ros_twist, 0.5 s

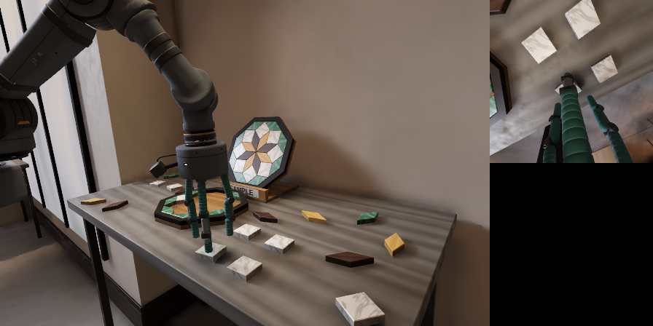R 405 -398 48, 1 -1 -100, 22 -97 1, 71. Base. Camera 76 -834 317, 70 68 -21, 69 -72 -6

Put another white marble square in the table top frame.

twist: {linear: {x: 0.003, y: 0.005, z: -0.046}, angular: {x: 0.01, y: 0.02, z: 0.00}}
gripper: {position: 0.071}
cmd_vel: {linear: {x: 0.000, y: 0.000}, angular: {z: 0.000}}
